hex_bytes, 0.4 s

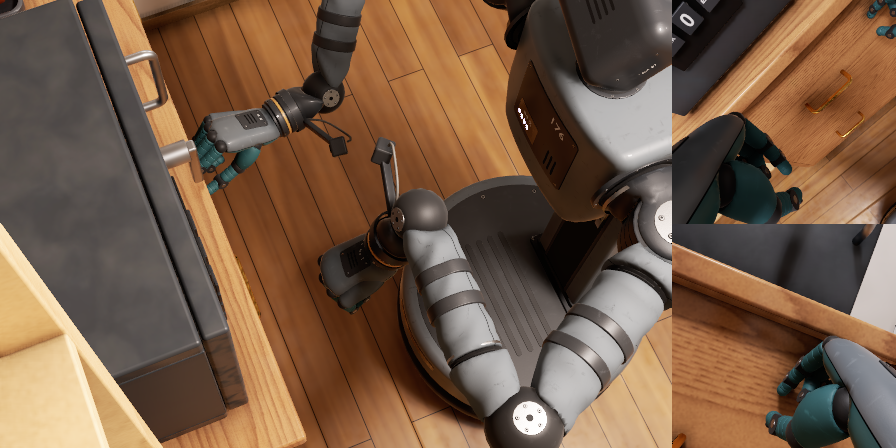R -172 1488 644, -58 61 -54, -65 -74 -15, 8, tips 15 32 124, 15 66 126, 6 44 74, -10 40 66, -21 39 60. L 50 1368 463, 22 97 6, 94 -23 25, 6, tips 15 -32 125, 15 -62 125, 7 -44 74, -10 -40 66, -21 -39 59. Camera 2126, 1 93 37, 100 -1 0

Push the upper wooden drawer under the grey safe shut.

7EC85E8637F77F4814E488008008007FF7F280580080080080080080080080080080380A7FE800800800F00800800800800800800800800800800800800800800800
